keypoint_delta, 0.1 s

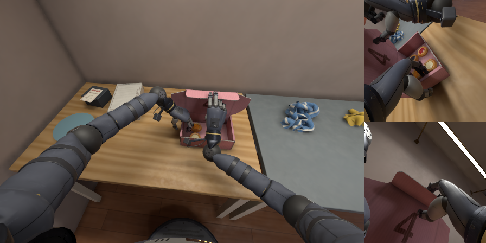R 128 430 478, 12 6 99, 1 -100 6, 44, tips 15 19 124, 24 78 126, 6 77 125, -10 40 66, -21 39 60. L -1 594 450, 0 100 -1, -99 0 13, 42, tips 15 -19 124, 24 -75 125, 6 -75 125, -10 -40 66, -21 -39 60. Base. Head 3 50. Camera 655, 0 77 64, 100 0 0

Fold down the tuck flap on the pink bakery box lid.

R501494501500503499500512502t500500500i499498500m500496499r500500500l500500500 L500491500504500500496500501t500500500i500500500m500500500r500500499l500500500 B500500500
